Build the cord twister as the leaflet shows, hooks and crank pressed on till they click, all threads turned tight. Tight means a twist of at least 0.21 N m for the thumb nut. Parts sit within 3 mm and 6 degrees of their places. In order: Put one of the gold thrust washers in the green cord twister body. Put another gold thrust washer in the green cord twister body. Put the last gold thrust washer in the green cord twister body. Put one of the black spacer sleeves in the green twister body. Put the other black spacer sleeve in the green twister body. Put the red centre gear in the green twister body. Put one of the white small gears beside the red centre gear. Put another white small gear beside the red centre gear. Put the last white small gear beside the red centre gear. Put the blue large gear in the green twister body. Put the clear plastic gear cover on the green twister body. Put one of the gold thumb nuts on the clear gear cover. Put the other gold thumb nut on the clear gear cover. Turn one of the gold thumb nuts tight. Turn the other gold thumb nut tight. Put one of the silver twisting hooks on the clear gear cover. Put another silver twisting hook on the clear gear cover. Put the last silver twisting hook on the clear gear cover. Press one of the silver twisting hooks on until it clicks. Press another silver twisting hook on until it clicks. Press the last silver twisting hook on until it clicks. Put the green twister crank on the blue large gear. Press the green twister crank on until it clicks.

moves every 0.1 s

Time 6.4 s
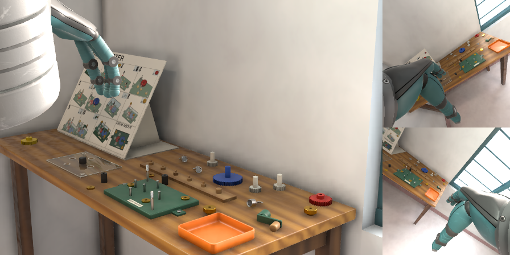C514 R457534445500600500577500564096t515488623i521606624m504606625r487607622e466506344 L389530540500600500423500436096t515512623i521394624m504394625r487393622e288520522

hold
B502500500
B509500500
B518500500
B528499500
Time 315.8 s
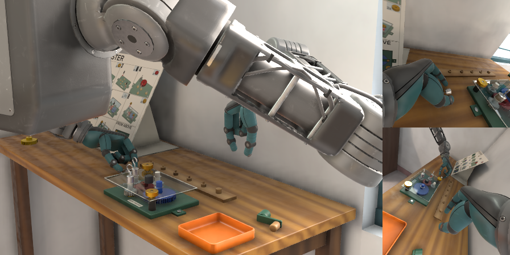C514 R526582540500600499441501581016t515525625i515569626m506543574r490540566e558549436 L458612602547565440421499438017t515475624i515431626m507457574r490460566e351541572

L502508499
L500503500
hold
Lt500495500i500506500
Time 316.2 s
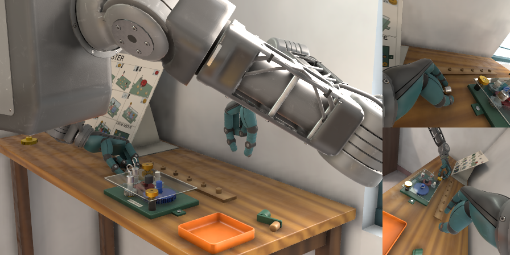C514 R526582540500600499441501581016t515525625i515569626m506543574r490540566e558549436 L458614602547565440422500438016t515475624i515432626m507457574r490460566e352542571

hold
Li501507500
Lt500496500i501507500
Lt500496500i501507500
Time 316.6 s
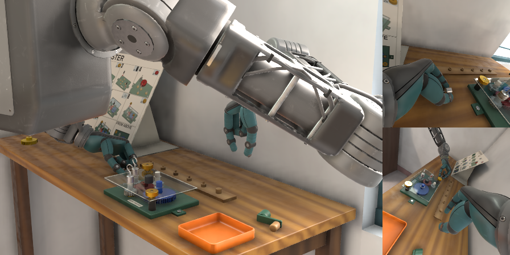C514 R526582540500600499441501581016t515525625i515569626m506543574r490540566e558549436 L458614602547565440422500438007t515470624i516440626m507457574r490460566e352542571

Li501507500
Lt500497499i501506498
Lt501489497i502512495m500500498r500499498
Lt502482494i503517492m500500497r500500497
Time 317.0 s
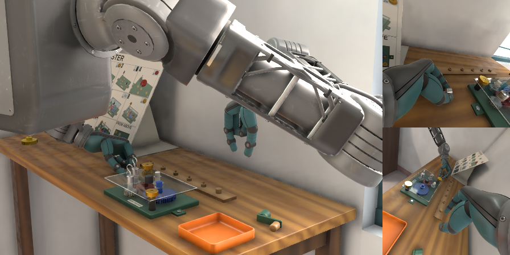C514 R526582540500600499441501581016t515525625i515569626m506543574r490540566e558549436 L458614602547565440422499438005t515470625i516443625m507456573r490459565e352542571

Lt501486496i502512496m500500497r500500497
Lt500491497i500506498m500500497r500500497
Lm500500497r500500497
Lt501492498m500500497r500500497
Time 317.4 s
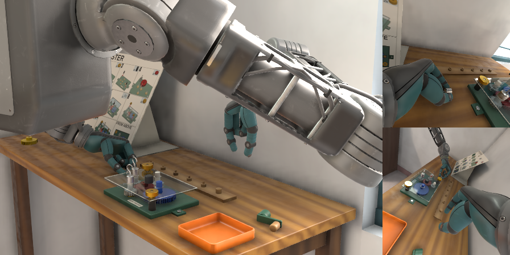C514 R526582540500600499441501581016t515525625i515569626m506543574r490540566e558549436 L458614602547565440422499438005t515469624i516442626m507456569r490460561e352542571

Li501508497m500500497r500499497
hold
L500499500m500500497r500499498
L501490498502500500500
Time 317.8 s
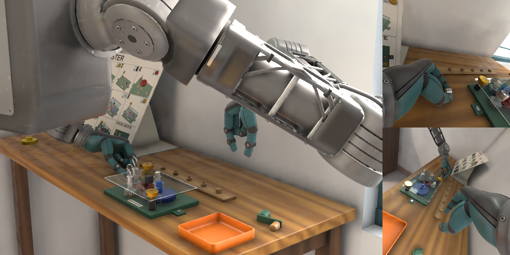C514 R526582540500600499441501581016t515525625i515569626m506543574r490540566e558549436 L458614602547566441422500438005t515469624i516442625m507456566r490458558e352542571

L503481496505501502500m500500497r500499498
L506477492511502504500
L508480488516504507500t501491497m500499498r500499499
L510481485518504508500t501492498i501507498
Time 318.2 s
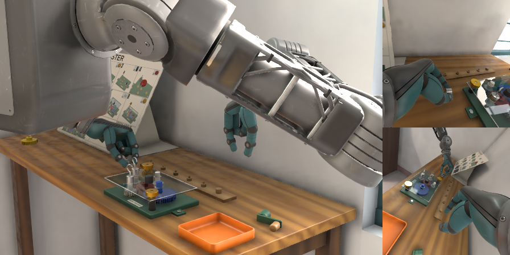C514 R526582540500600499441501581016t515525625i515569626m506543574r490540566e558549436 L461606599540578451419504441006t515469624i516442625m507456563r490457556e349534573

L510482485518504508500t502490497i502509497
L509483486517504507500t502488497i502511496
L508485487515504506500t502486496i502513495e507470511
L508486487514503506500t502484495i502516494e505480507
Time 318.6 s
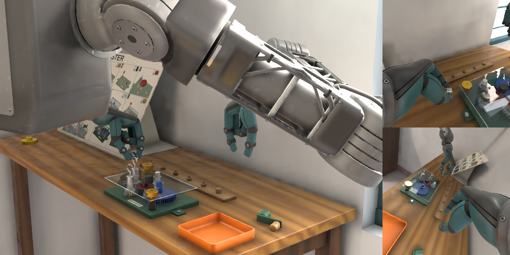C514 R526582540500600499441501581016t515525625i515569626m506543574r490540566e558549436 L464600594530590469416509447005t516469624i516443625m507455563r490457556e350522578

L508485486515503507500t502482494i503517493
L509485485516503507500
L510484485518504508500t501488496i502511496
L510484485519504508500t501490497i501510497
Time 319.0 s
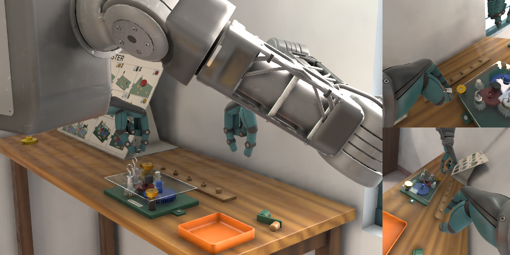C514 R526582540500600499441501581016t515525625i515569626m506543574r490540566e558549436 L467594588518598490412512454005t515469624i516442625m507455563r490457556e351520578

L511484485519504508500t501493498i500507498
L510486485519504508500
L510489485519504508500
L510492485519503507500
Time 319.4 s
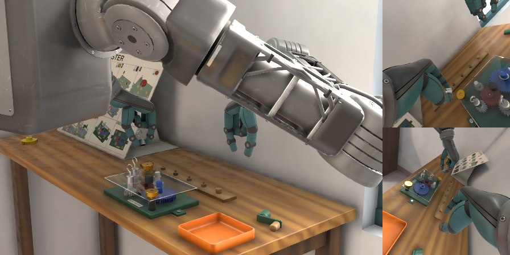C514 R526582540500600499441501581016t515525625i515569626m506543574r490540566e558549436 L471589583508599515409513462006t515469624i516442626m507455563r490457556e357521581

L510496484518504508500
L509499484518504508500
L509502485519504508500e531506507
L509505485519504508500e534507506
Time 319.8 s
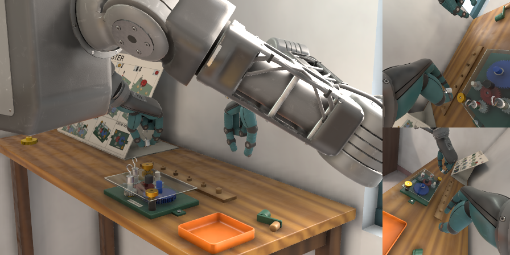C514 R526582540500600499441501581016t515525625i515569626m506543574r490540566e558549436 L474588578499591540405512470006t515469624i516442626m507455563r490457556e367524583

L509508485519504508500
L508511486518504508500
L508515486518504508500
L508517487518503508500
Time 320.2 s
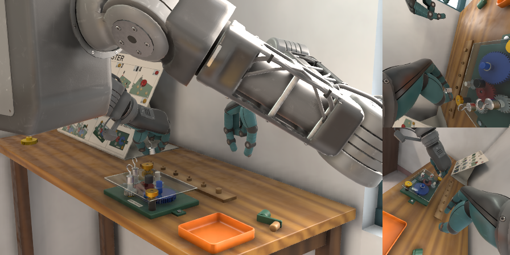C514 R526582540500600499441501581016t515525625i515569626m506543574r490540566e558549436 L477592574492580560403508477006t516469624i516442626m507455563r490457556e381529584

L508519487518503508500
L507520488517503508500e536514493
L505517490514503506500e530511493
L504511493510503504500
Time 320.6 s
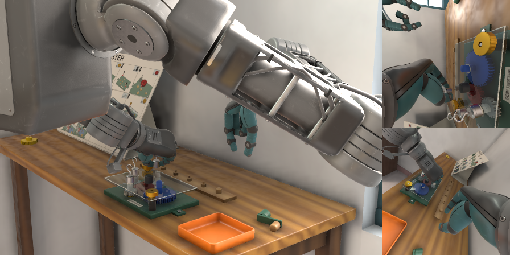C514 R526582540500600499441501581016t515525625i515569626m506543574r490540566e558549436 L480599570488561578401502483006t516469624i516442626m507455563r490457556e395535582

L502506497505501502500
L500502499502500501500
hold
hold
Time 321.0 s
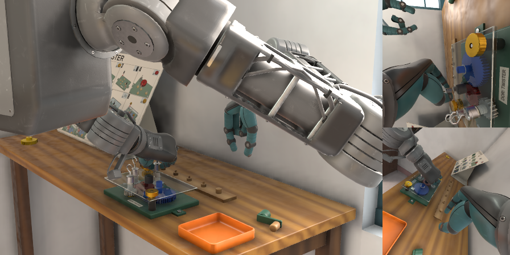C514 R526582540500600499441501581016t515525625i515569626m506543574r490540566e558549436 L480600569488558580401501484006t516469624i516442626m507455563r490457556e398536581

L501501499505500497500
L501504499510500495500
L500510498508500496500t501492498i502509497
L500513499504500498500t501493498i501508497
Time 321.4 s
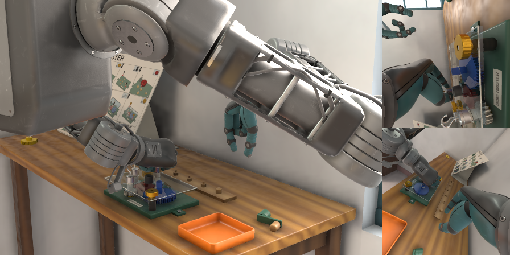C514 R526582540500600499441501581016t515525625i515569626m506543574r490540566e558549436 L480602569490551586402508484006t515469624i516442626m507455563r490457556e400539579

L500510500
Lt501492498
hold
Lt502490497i501509497
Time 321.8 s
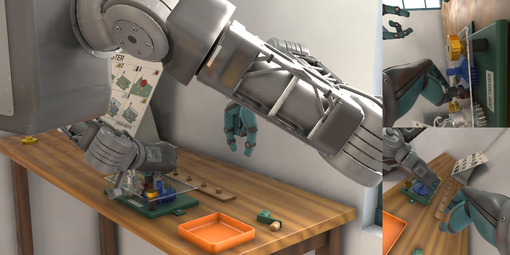C514 R526582540500600499441501581016t515525625i515569626m506543574r490540566e558549436 L481604569490550586402508484006t515469624i516442625m507455563r490457556e400541578

Lt502492498i501508498
Lt501497499i501503499
Lt500501500i500499500
Lt500504500i500497500
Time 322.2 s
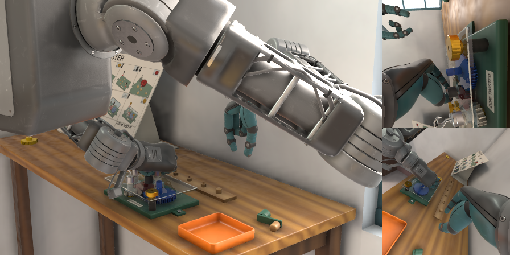C514 R526582540500600499441501581016t515525625i515569626m506543574r490540566e558549436 L481604569490550586402508484008t514470624i516441625m507455563r490457556e400541578

Lt500505500i499495500
Lt501507501i499491500m500501505r500502504
Lt501507501m500501504r500503506
Lt501506501m499501508r500502507
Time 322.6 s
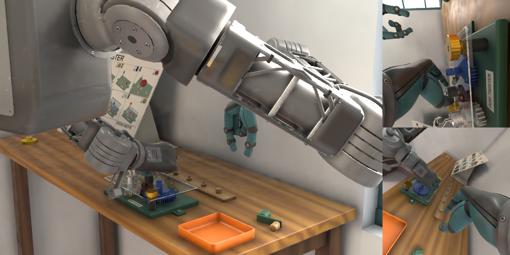C514 R526582540500600499441501581016t515525625i515569626m506543574r490540566e558549436 L480604569490550586402508484019t515478624i515432625m507456567r490460561e400541578

L500498499r500500505
L500490494t500499500m500499504r500500504
R498500500t500495500i500505500 L501480490t500497500m500500502e504492503
R488500497t500489500i500510500 L500472489498500499500t500495500m500500502e502488505
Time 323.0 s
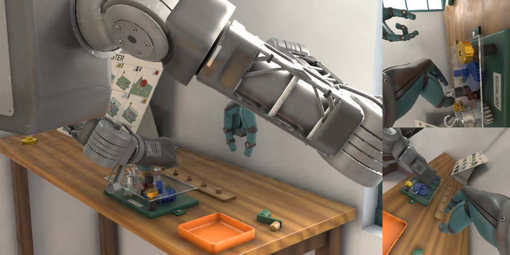C514 R525582540500600499441501581020t515523625i515572626m506544574r490540566e558549436 L481599566491551586402508484019t515478625i515431626m506457572r490460566e401540579

R475501495499501501500 L497469493495500499500m500500502
R461501492498502503500 L488469504489499499500m500500502
R451501491498502503500i500502500 L481471514485499498500
R447500490498502503500 L475477523482498498500
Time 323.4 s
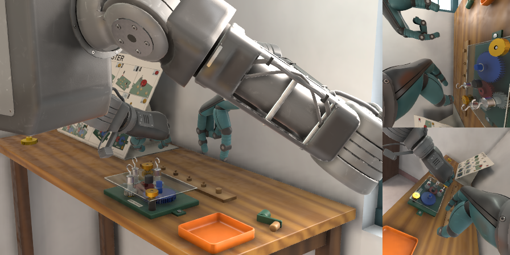C514 R509582537497600497443501582032t515515625i515579626m506544574r490540566e556552437 L476587568491564576402508482016t515475625i515431626m506457574r490460566e392533583

R447501489498502503500 L472486526481498498500e440473507
R447501490498502504500 L470492528481499497500e436473500
R447503495498503504500 L469495529481499497500
R451508507497503505500 L467496530481499498500
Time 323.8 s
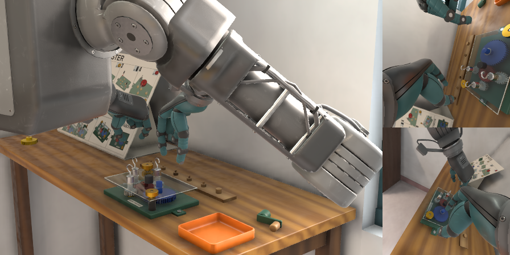C514 R487583534492599494446500584032t515514625i515579626m506544574r490540566e551558442 L463584579492583556403506478016t515475625i515431626m506457574r490460566e366522584

R458513519497503505500 L467496530481498498500
R473518534497503504500 L468496530481498497500
R488522544498503504500 L468496530481499497500
R500523548498502504500 L468496531481499497500
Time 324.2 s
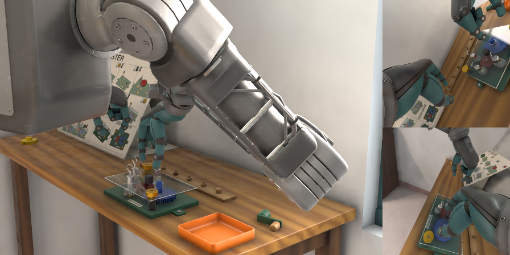C514 R478591548485598490450501586032t515514625i515579626m506544574r490540566e542565455 L450583590495595532403503475016t515475625i515431626m506457574r490460566e344514576

R505522546498502503500 L469497531481499497500
R505517539499502502500 L469497530482498497500
R504513529500502502500 L471497528483498498500
R502507515500501501500 L476498522485499498500
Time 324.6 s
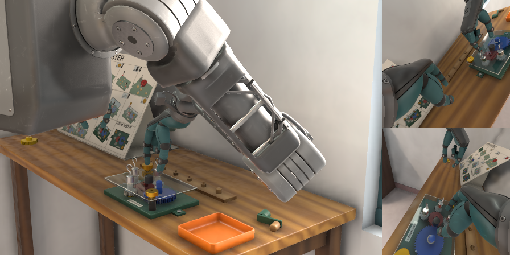C514 R479598562481598489452501587032t515514625i515579626m506544574r490540566e537566466 L438582601498600508404500472016t515475625i515431626m506457574r490460566e333510568

L483499516489499498500
R501500500 L490499508494499499500
L496500502497500500500
hold
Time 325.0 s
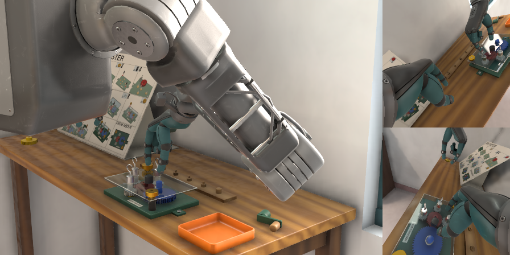C514 R479598563482598489452501587032t515514625i515579626m506544574r490540566e536566467 L434582603500600500404500472016t515475625i515431626m506457574r490460566e331510566

hold
R501504500501500500500
R501508500
R500510499
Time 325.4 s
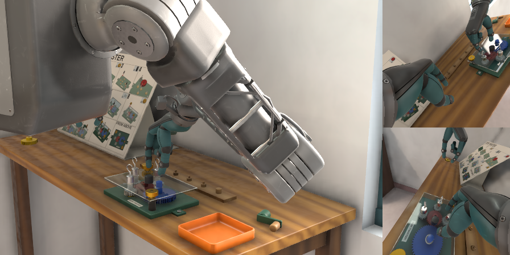C514 R479600563481598489452500588032t515514625i515579626m506544574r490540566e536566466 L434582603500600500404500472016t515475625i515431626m506457574r490460566e331510566

R500509500
R500509500
R500511499
R500514498m500500503
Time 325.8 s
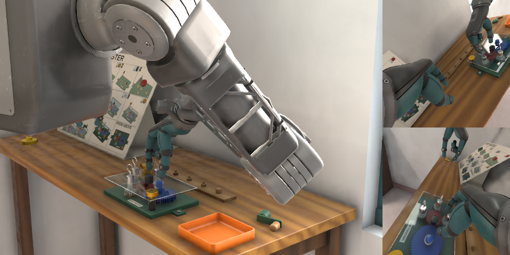C514 R479601564481598491452499587032t515514625i515579626m506543571r490540566e535567465 L434582604500600500404500472016t515475625i515431626m506457574r490460566e331510566

R500516497
R500516496m500501504
Rm500501505
hold
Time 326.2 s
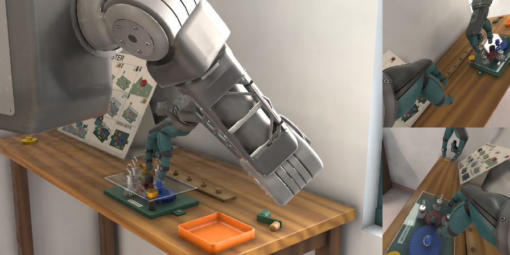C514 R479602564481598493452498587032t515514625i515579626m506543568r490540566e535567465 L434582604500600500404500472016t515475625i515431626m506457574r490460566e331510566

L500500499
R500513495m500501507
R500504495m500501508
R500492495m500502509
R500481496m500502509
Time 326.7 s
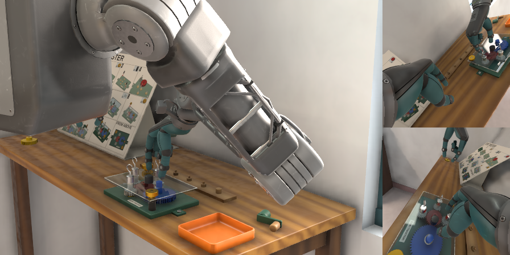C514 R479601563482598491452499587032t515514625i515579626m506543575r490540566e536567465 L434582604500600500404499472016t515475625i515431626m506457574r490460566e331510566

R498471499499501501500m500502505
R492469500499504500500m500500499
R484475497499508500500m500499496
R476484492500512500500m500499496
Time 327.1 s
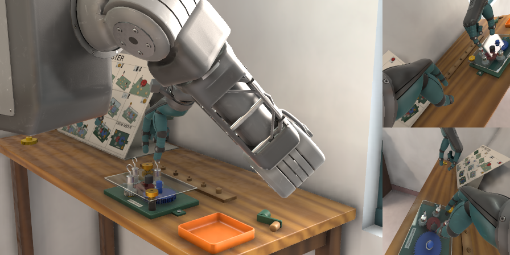C514 R477590563481598490457500590032t515514625i515579626m506544577r490540566e536565468 L435582604500600500404500472016t515475625i515431626m506457574r490460566e331510566

R472495488500515500500
R473511482499516500500m500500499
R477523479499515500500
R483526479500512500500
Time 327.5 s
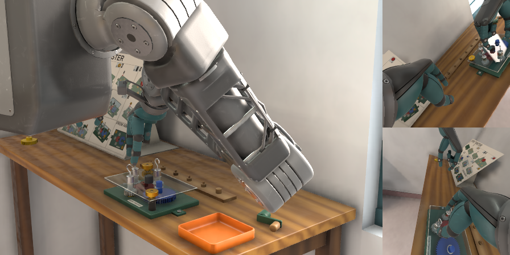C514 R466592556480598494477501597032t515514625i515579626m506544575r490540566e531571464 L434582604500600500404499472016t515475625i515431626m506457574r490460566e331510566

R488520484500508500500
R494511492500504500500
R498504498
hold
